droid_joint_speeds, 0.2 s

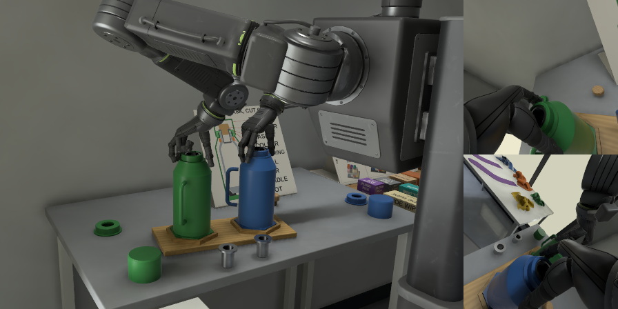R joints 105 36 -121 114 113 -32 -34, 414 -29 204, 0 -1 -100, -6 100 -1, 81, tips 13 -8 104, 20 87 105, 5 87 105, -8 34 55, -17 33 50. L joints 108 34 -124 125 55 -80 124, 467 133 204, 0 -1 -100, -91 -42 1, 81, tips 13 8 104, 19 -85 106, 5 -86 105, -8 -34 55, -18 -33 50. Torso joints 752. Base. Camera -402 738 501, 74 -62 -26, -63 -77 3

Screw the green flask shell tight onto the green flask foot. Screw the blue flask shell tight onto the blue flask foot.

[-0.39, -0.20, 0.46, -0.54, 0.52, -1.00, -1.47, 0.00, 0.000, 0.000, 0.000, 0.000, 0.000, 0.000, 0.000, 0.000, 0.000, 0.000, 0.000, 0.000, 0.000, 0.000, 0.000, 0.40, -0.93, -0.42, -0.58, 1.39, -0.28, 1.73, 0.00, 0.000, 0.000, 0.000, 0.000, 0.000, 0.000, 0.000, 0.000, 0.000, 0.000, 0.000, 0.000, 0.000, 0.000, 0.000, 0.003, 0.000, 0.000, 0.00]
